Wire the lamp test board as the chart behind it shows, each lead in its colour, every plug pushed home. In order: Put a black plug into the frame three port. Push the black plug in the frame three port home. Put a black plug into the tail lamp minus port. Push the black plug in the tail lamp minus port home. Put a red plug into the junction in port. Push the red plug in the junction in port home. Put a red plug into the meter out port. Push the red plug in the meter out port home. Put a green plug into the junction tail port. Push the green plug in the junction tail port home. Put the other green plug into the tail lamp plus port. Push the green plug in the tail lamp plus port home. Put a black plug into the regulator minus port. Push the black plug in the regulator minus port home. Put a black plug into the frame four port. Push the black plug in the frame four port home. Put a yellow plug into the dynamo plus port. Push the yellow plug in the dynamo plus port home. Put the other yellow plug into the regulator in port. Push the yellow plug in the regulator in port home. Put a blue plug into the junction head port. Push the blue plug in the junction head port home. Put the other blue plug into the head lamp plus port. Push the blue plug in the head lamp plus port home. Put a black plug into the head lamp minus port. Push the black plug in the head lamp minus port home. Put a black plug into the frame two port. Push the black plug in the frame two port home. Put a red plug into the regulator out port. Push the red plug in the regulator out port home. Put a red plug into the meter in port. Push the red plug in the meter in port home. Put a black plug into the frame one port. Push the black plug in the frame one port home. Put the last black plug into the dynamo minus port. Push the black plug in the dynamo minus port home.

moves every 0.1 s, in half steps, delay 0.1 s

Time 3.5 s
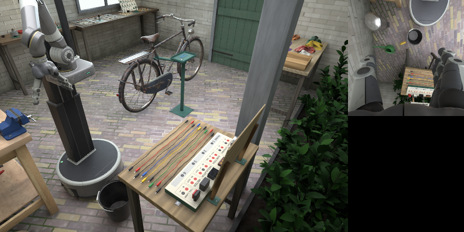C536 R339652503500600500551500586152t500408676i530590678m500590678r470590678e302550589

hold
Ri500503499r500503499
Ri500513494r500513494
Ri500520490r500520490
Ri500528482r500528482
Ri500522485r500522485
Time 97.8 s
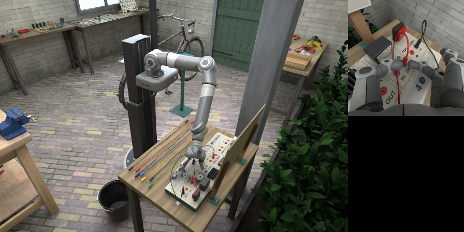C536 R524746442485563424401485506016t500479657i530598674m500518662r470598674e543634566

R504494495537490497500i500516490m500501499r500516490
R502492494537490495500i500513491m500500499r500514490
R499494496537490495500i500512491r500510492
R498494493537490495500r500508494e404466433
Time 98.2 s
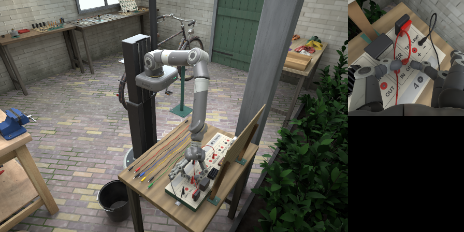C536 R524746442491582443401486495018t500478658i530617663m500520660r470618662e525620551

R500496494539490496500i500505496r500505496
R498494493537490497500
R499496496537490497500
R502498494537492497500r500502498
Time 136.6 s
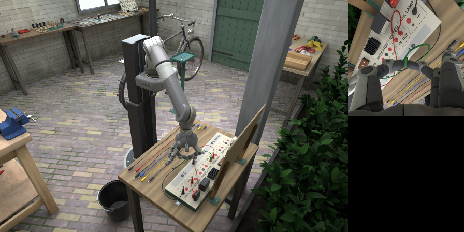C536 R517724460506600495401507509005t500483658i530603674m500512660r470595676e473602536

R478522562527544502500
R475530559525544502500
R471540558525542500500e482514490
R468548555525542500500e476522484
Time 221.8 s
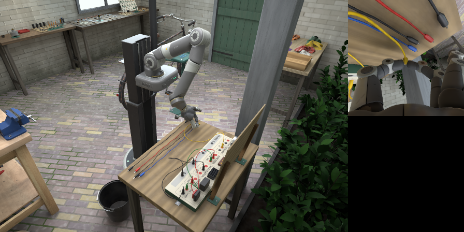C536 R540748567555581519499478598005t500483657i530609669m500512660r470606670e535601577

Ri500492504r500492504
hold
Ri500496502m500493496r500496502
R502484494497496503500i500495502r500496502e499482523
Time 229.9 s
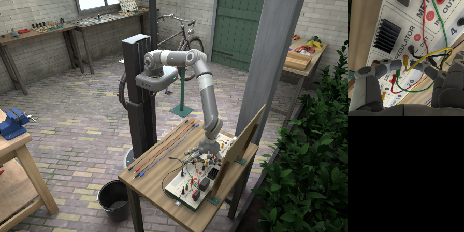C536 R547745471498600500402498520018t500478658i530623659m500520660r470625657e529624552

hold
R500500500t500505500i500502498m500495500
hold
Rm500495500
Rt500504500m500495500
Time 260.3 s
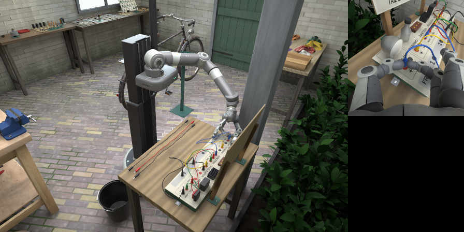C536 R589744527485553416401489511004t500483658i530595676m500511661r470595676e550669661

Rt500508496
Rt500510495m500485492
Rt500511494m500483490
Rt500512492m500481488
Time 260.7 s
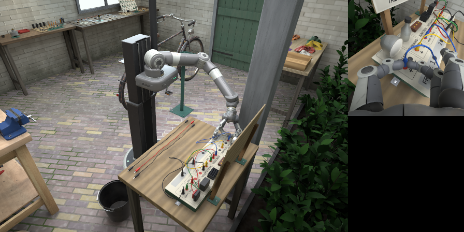C536 R589745527485553416401489511004t500483659i530595676m500511660r470595676e550669661

Rt500514491m500479486
R498502499499500502500t500515491m500477485
R497502501
R494502504501500504500
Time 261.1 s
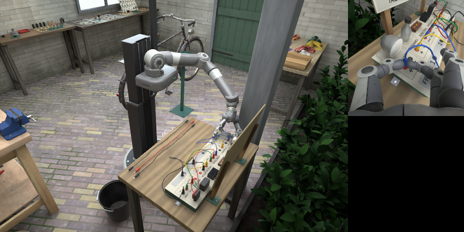C536 R589745527485552416401489511004t500484659i530595676m500511661r470595676e550670661

R492502506m500476484
R491504503501502504500
R493504502
R496506499
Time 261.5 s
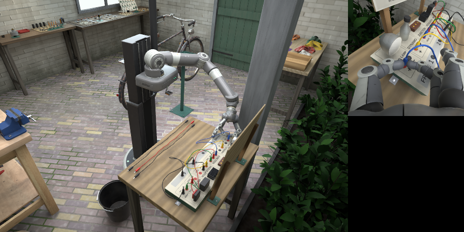C536 R588745528483552416402487512004t500484659i530595676m500511661r470595676e550670662

R496508499
R496510499
R496510499
R497508497
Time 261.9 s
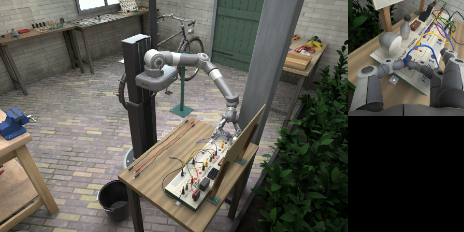C536 R588746528483552416402486512004t500484659i530595676m500511661r470595676e550670661

R496506499
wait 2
Ri500501499m500477485r500501499
R498504499500500500500t500509494i500511494m500487490r500510495
R498502499t500499498i500517491m500501496r500524486
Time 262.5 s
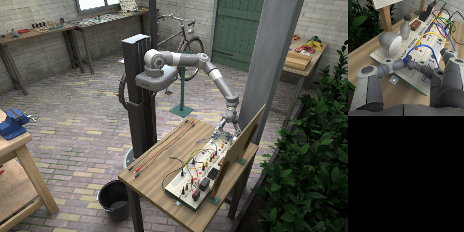C536 R588746528483552416402486512004t500484659i530595676m500511661r470595676e550671661

R498500499502500501500t500495500i500523486m500508499
R499496497515498499500t500494500i500519487m500509499r500516489
R499494496531498495500i500514489m500508501r500508493
R499496496537498495500r500506495
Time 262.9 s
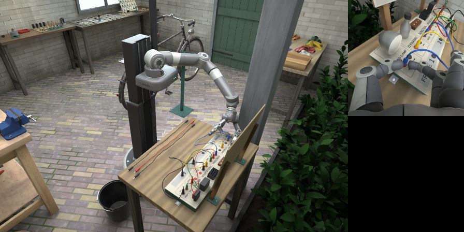C536 R588746528484556419402486510013t500481658i530617663m500517660r470618663e551666660

R499496496539496496500m500501500r500505496
R499496496540496494500
R499496496538498493500
R500496494538498493500
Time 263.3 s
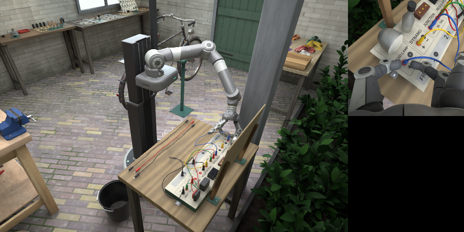C536 R588746528488579440401488504019t500478658i530624657m500520660r470624658e557634639

R499498496540498494500t500501500
R499498496539498496500
R500498494539496496500
R500498494540496494500
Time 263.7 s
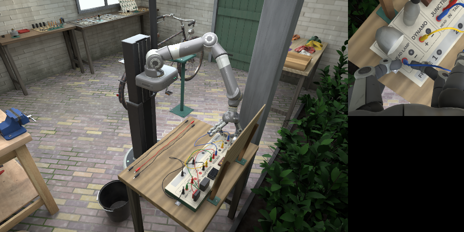C536 R588746527492592462400491500019t500478658i530624657m500520660r470624657e556621622

R498498493540498494500
R498500493538498493500
R499500496533498494500
R499500497522498497500
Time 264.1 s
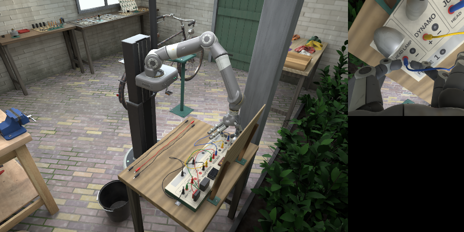C536 R588745527497600492400497495018t500478658i530625657m500520660r470624657e550613595

R498500499511500499500
hold
R500502500502500501500
hold
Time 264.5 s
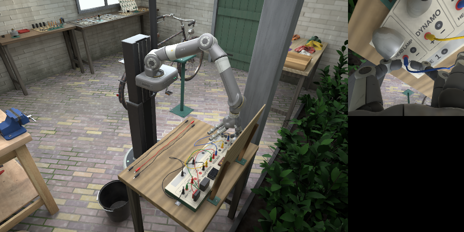C536 R588745527498600499400498494018t500479658i530625657m500520660r470624657e549614592

hold
hold
Rt500505500m500495500
hold
Rm500495500
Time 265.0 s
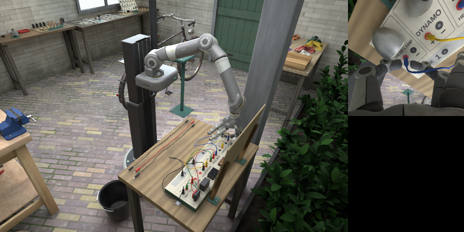C536 R589745527498600500400498494014t500480658i530625657m500518660r470624657e549614591

Rt500504500m500495500
Rm500499500
Rt500503497i500499501m500493496r500499501
Rt500511492i500495505m500480488r500495504
Rt500518488i500493506m500470480r500493506
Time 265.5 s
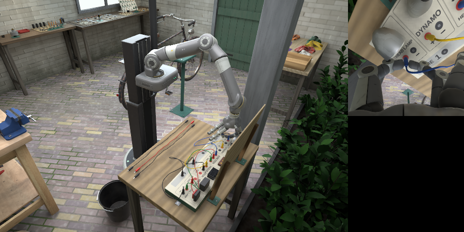C536 R588745527498600500400498494007t500484658i530624657m500514660r470624657e549614591

Rt500519488i500492506m500470479r500493506
R499502502i500491507r500492506
R499506502t500520487i500494505m500470478r500492506
R500510500i500497502m500469478r500492506
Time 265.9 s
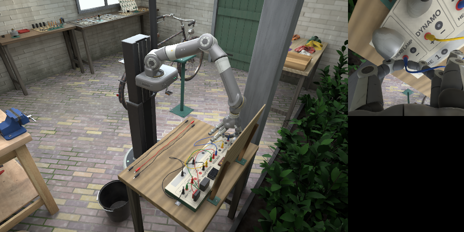C536 R588745527498600500400498494005t500485658i530612667m500513659r470617664e549614592

R498514499i500498501r500492505
R497520501r500493505
R497526501i500496502
R497528501i500495503r500496502
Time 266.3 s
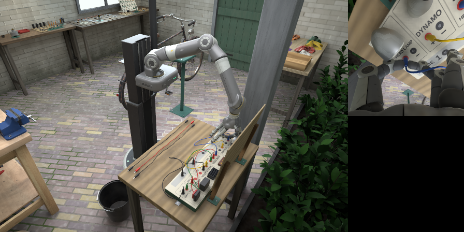C536 R588746527498600499400498494005t500485658i530608670m500513659r470607671e549614591

R497526501i500495503r500501499
Ri500495503
R497526501r500498501
hold
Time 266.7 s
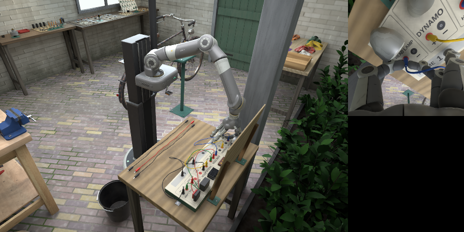C536 R589747527498600499400498494005t500485657i530602674m500514659r470606671e549615591

hold
R497522501t500519488m500469480
R497516501500500500500t500513492i500507496m500478487r500506496
R498508499t500501498i500513492m500495497r500516489
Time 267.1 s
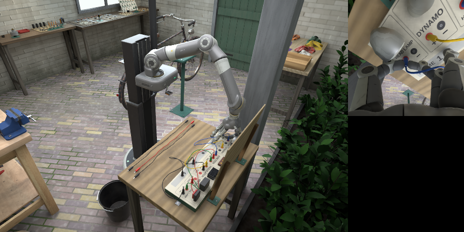C536 R588747527499600499400499494005t500485657i530602674m500513659r470603673e549615591

R499498502t500494501i500521485m500506501r500519487
R499480515t500493501m500508501r500517487
R499458529t500493501i500511490m500509502
R499432529497500501500i500506495m500504501
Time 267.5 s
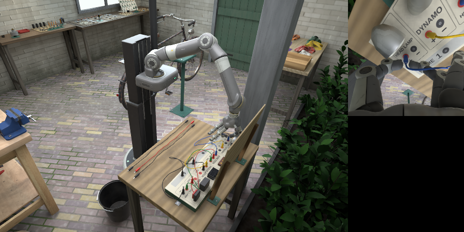C536 R588743530499600499400499494017t500479658i530621660m500520660r470623659e548610594

R493420515497502503500t500499500
R470418490494508504500m500499500
R439424468492512506500t500499500m500500499
R410454454492512506500t500499500m500501500
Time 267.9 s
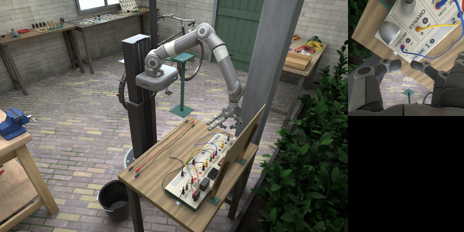C536 R584727529497600495400496498020t500477658i530625657m500521660r470625657e545601600

R392488444489512507500m500501500
R386506438489514507500
R387508440489514507500
R384508441487514508500
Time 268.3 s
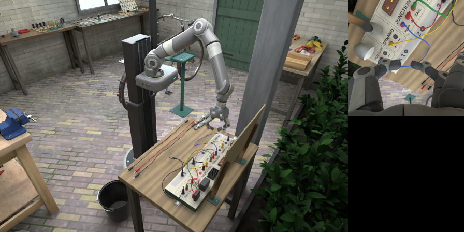C536 R560724517492599488401493509021t500477658i530625657m500521660r470625657e540595599

R384506441487514508500e488496471
R385506440487514506500e486498464
R386506438487514506500e489504463
R385506440489514507500
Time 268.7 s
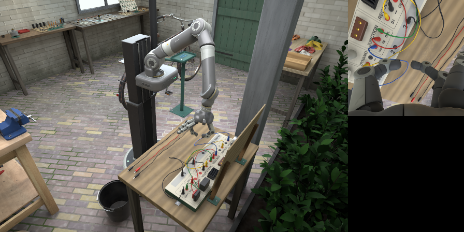C536 R531726502484597479403489521021t500477658i530625657m500521660r470625657e536594590

R386506442489514507500
R387508440487514508500
R385508440487514508500
R386506442487514506500
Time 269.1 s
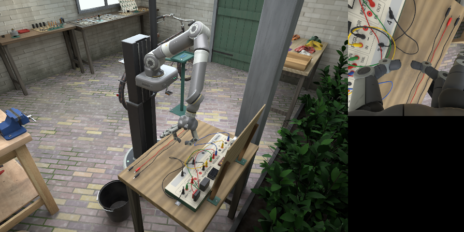C536 R509727490478594474406486531021t500477658i530625657m500521660r470625657e534596582

R386506442487514506500
R387506440487512506500
R389506439487512506500
R387508440487514506500
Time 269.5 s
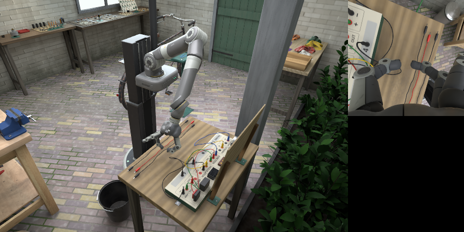C536 R480728475470590468411485543021t500477658i530625657m500521660r470625657e527601566

R388510443487514506500
R399524448487514506500
R414540453487512506500
R436556464490510505500
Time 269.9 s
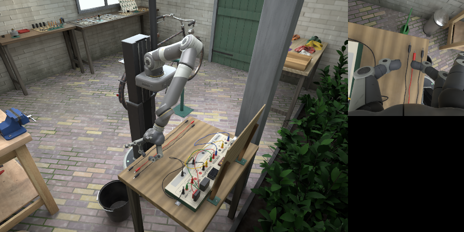C536 R457734463462585464417485553021t500477658i530625657m500521660r470625657e520609552

R454566474492508504500
R468568481492506504500
R475560486492504504500
R485538493
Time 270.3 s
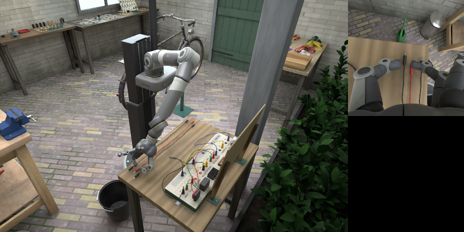C536 R448748458457582462420486558021t500477658i530625657m500521660r470625657e517622544

R497516497
hold
hold
hold
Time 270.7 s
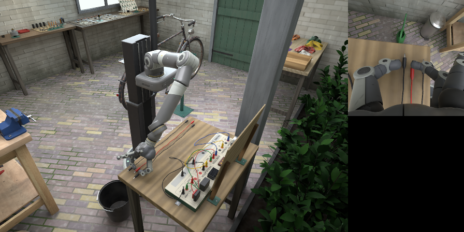C536 R448750458457582462420486558021t500477658i530625657m500521660r470625657e517624543

R499500502500502500500
hold
hold
R499522502
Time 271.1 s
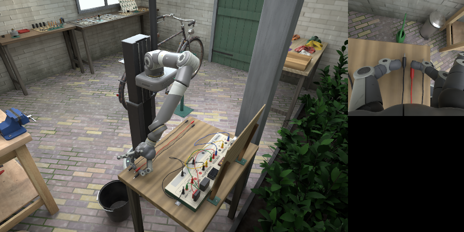C536 R448750458457582462421486559021t500477658i530625657m500521660r470625657e517624543

R499542504500502500500
R499544502
R502534501
R499520502
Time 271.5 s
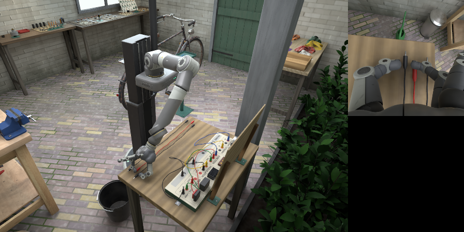C536 R448758458457582463421486560021t500477658i530625657m500521660r470625657e517631541

hold
hold
Rt500504501m500496500
Rm500495500
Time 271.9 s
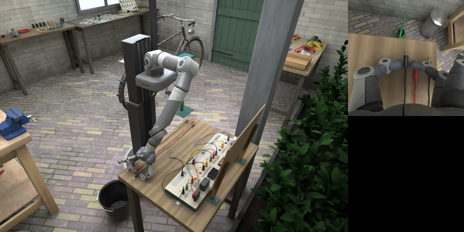C536 R448759458457582462421486560020t500477657i530625657m500521660r470625657e517631540

Rt500504501m500495500
Rt500503501m500495500
Rt500503501m500495500
Rm500495500
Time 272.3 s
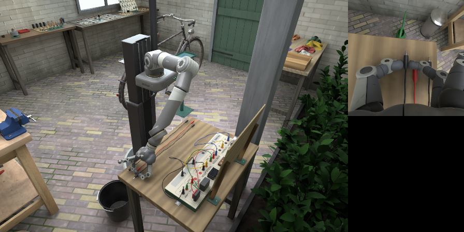C536 R448759458457582462421486560009t500482658i530625657m500515660r470625657e517631540

Rt500503500m500495500
Rt500504500m500495500
Rt500500499m500498498
Rt500502499i500498502m500495497r500496503
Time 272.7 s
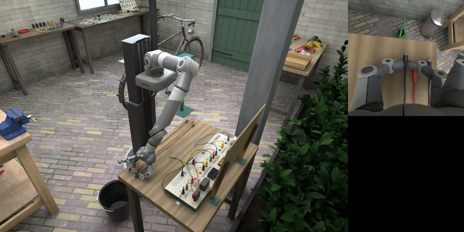C536 R448759458457582462421486560005t500483658i530625657m500512661r470625657e517631541

R499502502t500503498i500496504m500493496r500494505
R501492503i500495504r500493506
R503480505t500504498i500495504r500493505
R509468511t500505498i500495504m500493497r500492506
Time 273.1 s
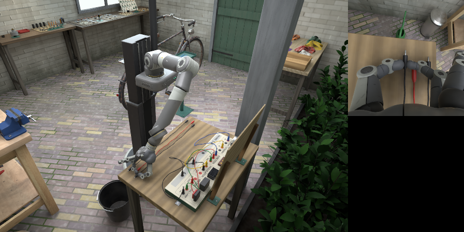C536 R448758459457582462421486560005t500483658i530620661m500511660r470619662e517630541

R515464519i500492506r500492506
R520464523i500492506r500492505
R519466525i500492506m500493496r500492505
R512478516i500492505r500492505
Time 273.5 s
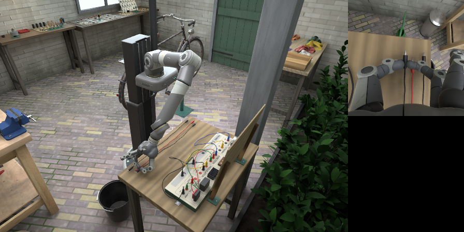C536 R452749464457582462421486560005t500483658i530611668m500511660r470607670e521622547

R504490506i500492505r500492505
Rr500492504
R500500500i500494503
Rr500496502
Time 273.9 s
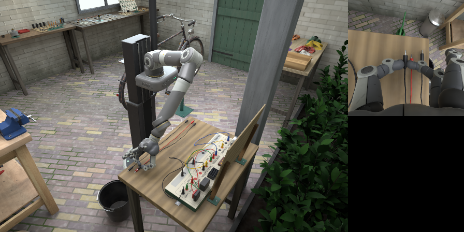C536 R452748464457582462421486560005t500483658i530604672m500511660r470599674e522621548

Ri500496502r500496501
R502494501501500498500i500496502r500497501
R511466504507504492500e485460508
R524432510511508485500e481436519
R544410519516514476500t500505497i500497501m500492496e484424530
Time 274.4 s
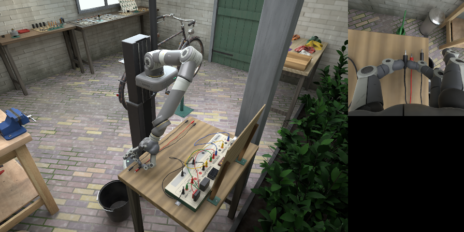C536 R454743465460585466422487561005t500483658i530598675m500511660r470595676e520613550

R569410529523516469500t500506497m500490495
R593436537523518468500t500507496m500489494
R610468544523518468500t500508496i500499500m500488493
R619486547523516468500t500509495m500486492
